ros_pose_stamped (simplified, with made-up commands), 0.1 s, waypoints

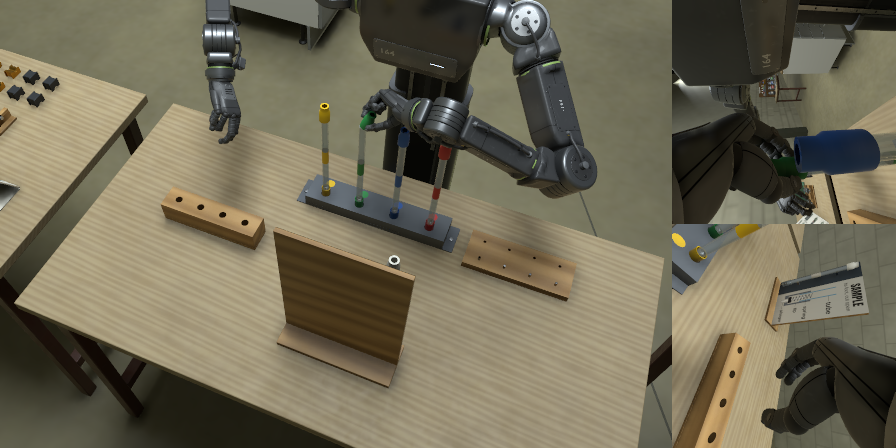R 408 -358 235, 46 -28 -84, 50 86 -1, 35, tips 12 15 105, 19 63 105, 5 63 105, -9 34 55, -18 33 50. L 330 -29 330, 26 -71 -66, 86 48 -18, 17, tips 12 -25 104, 20 -56 106, 5 -54 105, -9 -35 47, -19 -35 43. Base. Camera 1218 269 1287, -53 -22 -82, -39 92 0
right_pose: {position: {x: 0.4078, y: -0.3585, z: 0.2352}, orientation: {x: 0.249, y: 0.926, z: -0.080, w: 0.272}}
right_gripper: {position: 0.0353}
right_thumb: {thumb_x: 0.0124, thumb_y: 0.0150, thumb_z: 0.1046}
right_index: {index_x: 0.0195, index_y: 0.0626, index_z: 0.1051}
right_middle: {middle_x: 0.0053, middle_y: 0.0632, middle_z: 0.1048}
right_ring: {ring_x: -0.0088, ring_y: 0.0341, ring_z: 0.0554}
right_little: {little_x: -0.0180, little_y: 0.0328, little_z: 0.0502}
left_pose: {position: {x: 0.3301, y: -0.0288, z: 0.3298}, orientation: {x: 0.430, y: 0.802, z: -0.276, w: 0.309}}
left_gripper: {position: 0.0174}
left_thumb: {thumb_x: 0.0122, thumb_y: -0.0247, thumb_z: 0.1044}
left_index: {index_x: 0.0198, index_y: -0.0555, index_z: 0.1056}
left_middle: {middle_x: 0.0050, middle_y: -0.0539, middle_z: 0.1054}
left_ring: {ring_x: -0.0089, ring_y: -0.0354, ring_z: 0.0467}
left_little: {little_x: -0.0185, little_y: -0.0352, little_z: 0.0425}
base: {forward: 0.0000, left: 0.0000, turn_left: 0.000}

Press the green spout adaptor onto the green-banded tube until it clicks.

right_pose: {position: {x: 0.4084, y: -0.3585, z: 0.2350}, orientation: {x: 0.246, y: 0.927, z: -0.078, w: 0.273}}
right_gripper: {position: 0.0348}
right_thumb: {thumb_x: 0.0121, thumb_y: 0.0147, thumb_z: 0.1041}
right_index: {index_x: 0.0194, index_y: 0.0624, index_z: 0.1051}
right_middle: {middle_x: 0.0053, middle_y: 0.0636, middle_z: 0.1047}
right_little: {little_x: -0.0178, little_y: 0.0328, little_z: 0.0504}
left_pose: {position: {x: 0.3312, y: -0.0324, z: 0.3294}, orientation: {x: 0.430, y: 0.802, z: -0.276, w: 0.308}}
left_gripper: {position: 0.0030}
left_thumb: {thumb_x: 0.0131, thumb_y: -0.0353, thumb_z: 0.1015}
left_index: {index_x: 0.0190, index_y: -0.0499, index_z: 0.1042}
left_middle: {middle_x: 0.0049, middle_y: -0.0499, middle_z: 0.1032}
left_ring: {ring_x: -0.0091, ring_y: -0.0356, ring_z: 0.0464}
left_little: {little_x: -0.0180, little_y: -0.0343, little_z: 0.0433}
base: {forward: 0.0005, left: 0.0009, turn_left: -0.001}
